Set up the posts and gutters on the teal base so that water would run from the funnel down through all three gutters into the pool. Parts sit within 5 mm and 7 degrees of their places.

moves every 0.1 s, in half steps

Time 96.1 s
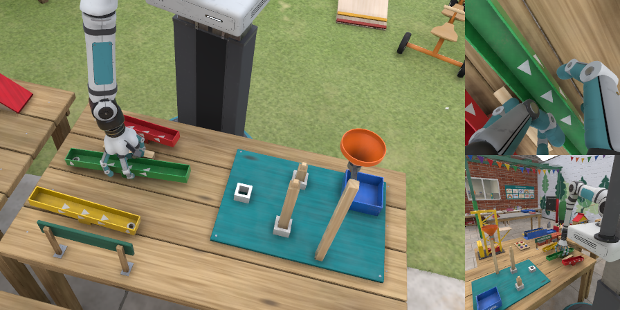C552 R438789462520598496404521518098t500528600i543486646m542557647r458558647l457486647e439629489

hold
Ri490503500m493490499r507490499l510503500
Ri492503502m488484500r512484500l508503502
Rt500500501i492503502m496494504r504494504l508503502
Ri492503502m496494504r504494504l508503502
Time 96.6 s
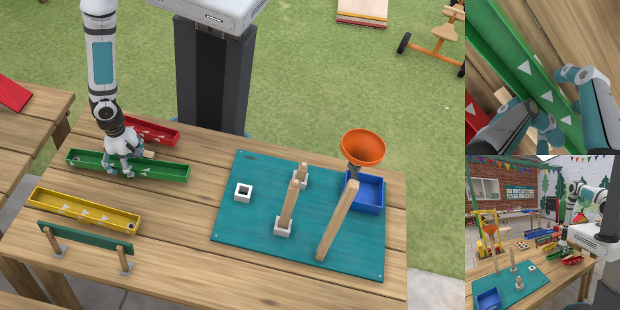C552 R438789462520598496404521518079t500528600i536488648m534546648r466547648l464488648e439629489

Ri492503501m495493503r505493503l508503501
Rt500500499i491503501m493490502r507490502l509503501
Ri491503501m492489501r508489501l509503500
Rm491490501r508490501l510503500
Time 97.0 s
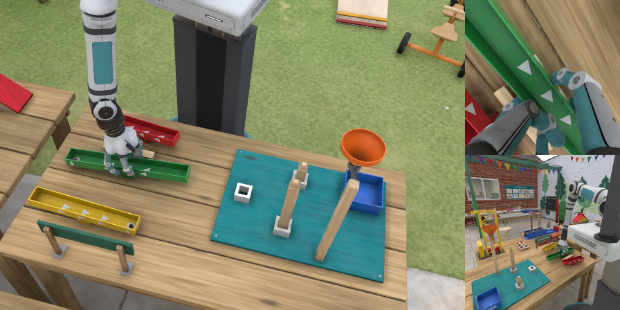C552 R438788462520598496404521518072t500528599i531490651m531541652r469541652l469490651e439629489

Ri489503498m489489499r510489499l512503498
R501502502t500500501i487504497m490492499r510492499
Rm490494499r510494499l512505497
Rm491495499r510495499
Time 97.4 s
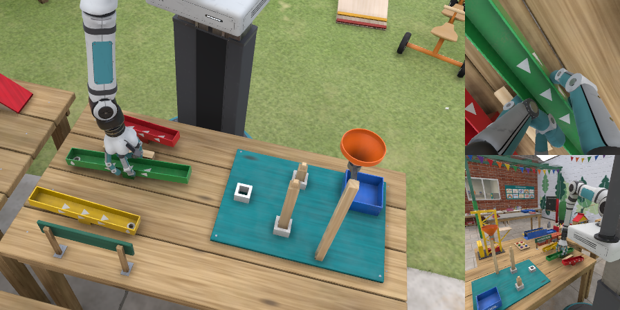C552 R438788462520598496404521518068t500528600i530489653m531538653r469538652l469489653e439629489

hold
R500498503
R502478503500498500500
R511456507500492500500
R538450513502472499500
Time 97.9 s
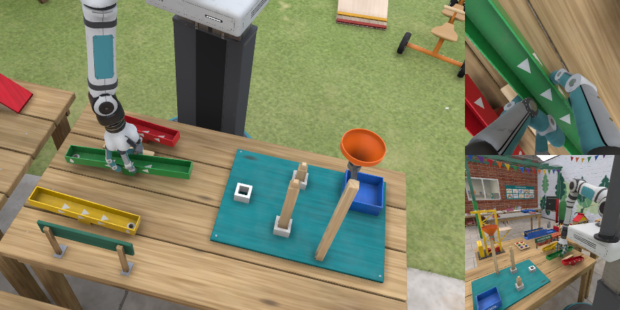C552 R440783462521598497403521514069t500528600i530489653m531538653r469539653l469490653e441625490

R569456522502452496500
R586464524501442494500
R587470522501438494500
R587474520501436494500
